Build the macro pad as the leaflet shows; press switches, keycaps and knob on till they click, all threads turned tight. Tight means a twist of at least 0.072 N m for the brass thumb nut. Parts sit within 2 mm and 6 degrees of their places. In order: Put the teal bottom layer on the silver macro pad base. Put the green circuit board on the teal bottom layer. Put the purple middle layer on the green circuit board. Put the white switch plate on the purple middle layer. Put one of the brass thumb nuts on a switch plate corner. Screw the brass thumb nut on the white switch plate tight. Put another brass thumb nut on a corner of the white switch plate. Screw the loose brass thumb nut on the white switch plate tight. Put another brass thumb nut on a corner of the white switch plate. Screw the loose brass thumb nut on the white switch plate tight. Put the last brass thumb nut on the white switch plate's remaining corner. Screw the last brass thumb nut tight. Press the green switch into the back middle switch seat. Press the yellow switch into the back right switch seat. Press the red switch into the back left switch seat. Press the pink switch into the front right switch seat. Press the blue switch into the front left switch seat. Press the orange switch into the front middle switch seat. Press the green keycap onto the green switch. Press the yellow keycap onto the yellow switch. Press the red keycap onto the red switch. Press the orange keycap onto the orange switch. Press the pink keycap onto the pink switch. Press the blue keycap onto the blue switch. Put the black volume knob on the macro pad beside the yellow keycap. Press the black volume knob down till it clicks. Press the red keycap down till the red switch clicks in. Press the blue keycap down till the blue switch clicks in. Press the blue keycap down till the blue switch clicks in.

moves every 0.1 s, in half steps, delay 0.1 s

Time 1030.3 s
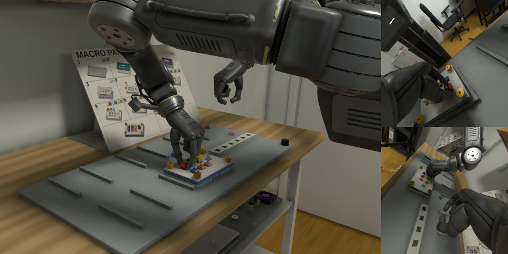C517 R527554481500600500414500449007t515526592i514554595m506536562r492534555l482533550e612481512 L499576432499600500419500558004t513472604i514449605m506464554r492467549l483469545e476496385

Rt500471507i500526503
Rt498479500i501515498
Rt499489498
hold
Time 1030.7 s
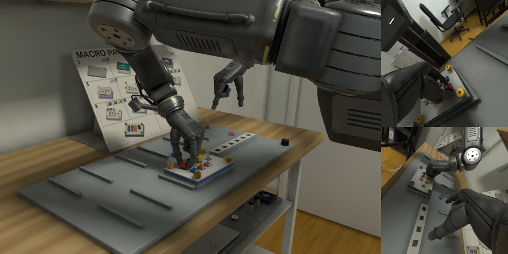C517 R527554481500600500414500449055t514494605i513587605m506536562r492534555l482533550e612481512 L499576432499600500419500558004t513473604i514449605m506464554r492467549l483469545e476496385

hold
R499502506500510500500t500506501i500494502e504508503 L500506498t501494499i501506499
R495508515500522500500t500512501i500487501e506510503 L500502498t500498500i500502500
R492516531500540500500t500516501i500484501e507512504 L500498498t500501500i500499500
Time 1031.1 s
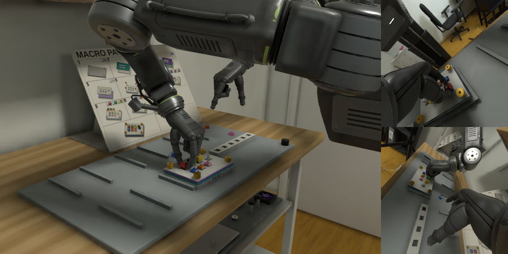C517 R527554481500600500413500450059t513491604i513588604m506536562r492534555l482533550e612482513 L499576432499600500419500558004t513473604i514449605m506464554r492467549l483469545e476496385

R489522545500554500500t500513500i500488500e509520506 L501496496
R487526555500566500500t500512500i500489500e510536510 Lt500502500i500499500
R486528560500576500500t500513500i500487500e509554514 L503494496i500499500
R487528565502580500500t500513500i500488500e504558513 L502486498
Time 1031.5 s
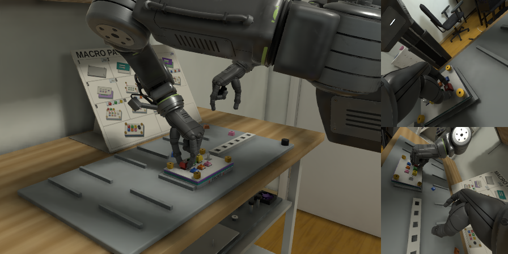C517 R525557488500600499403500476033t513508604i513571605m506536562r492534555l482533550e614485514 L499576432500600500419500558007t513474604i514447605m506464554r492467549l483469545e476495384

R485530568502582502500t500510500i500489500 L500474498500498500500e501482494
R485530568502582502500t500508500i500495500 L491462492500484500500t500501500i499499500m500500503r500500503l500500501e498474481
R485530568502582502500t500502500i500496500 L483456484500468500500t500502500i499498500m500500505l500499503
R485530566502582500500 L472460474500448500500m500500505l500499503
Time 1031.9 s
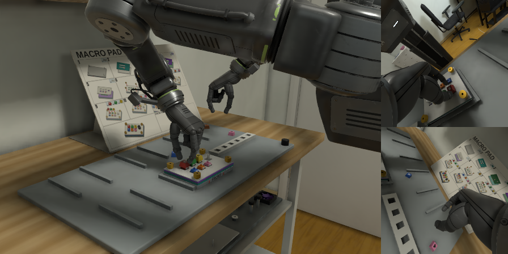C517 R523563500500600499403501523013t513521605i513557605m506536562r492534555l482533550e614493515 L499572432499600500417500556008t513475604i514446605m506464555r492467549l483469545e476493383

R483530564502582500500t500505498i501492498l501500499 L462466466500434500500m500500504r499499504e483482419
R483530564502582500500t500502500i500499500l501500500 L456470463500426500500m500500504
R483532564502582500500t500504499i500496499 L454472463500422498500t500501500i499500500m500500502l500500501e486500397
R485530564502580498500t500507498i501494498m500500498r500500498l500500498 L456472465500420498500m500500502r500500502l500500501e487518389
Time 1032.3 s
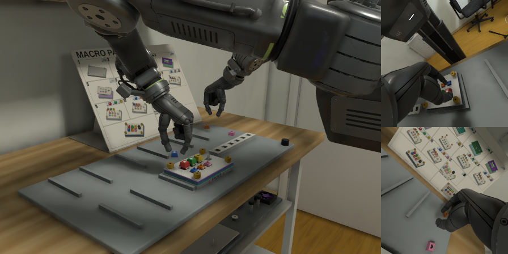C517 R520568511500600499425501566007t513524604i513552604m506536562r492534555l482533550e607497516 L493566427499600500403499524010t512477604i513444605m506464560r492467554l482468548e473489370

R488530563502578498500t499499500i499503500m499500501r500500501l500499500e427508490 L456474465500420500500e494522387
R490528553502566498500i499505501r500500501l500500501e433506487 L456474463500420500500e500528386
R492524541504554501500 L456474463500420500500l500499501e509520392
R495522527502536500500 L456472463502420500500e515526395
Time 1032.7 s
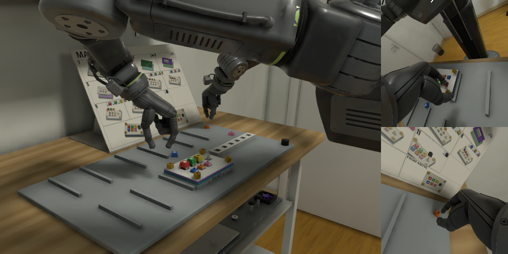C517 R518573522500600499461501592006t513525604i513553604m505536562r492533555l482533550e596499514 L485561421499600499403499477011t512477604i512444605m506464562r492467556l482468549e472491350

R497520516502522500500 L456472463500420500500
R500512508 L456472465500420500500
R502506502 L456472465500420500500
L459474468502424500500
